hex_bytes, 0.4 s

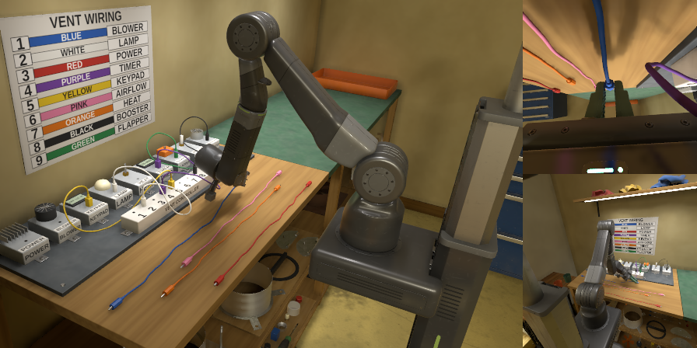R -26 642 1270, 33 61 72, -90 -3 43, 12. Base. Camera 695, 3 43 90, 100 -7 0

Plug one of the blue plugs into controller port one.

7BC8CE56D84CA819CEFFF800800800
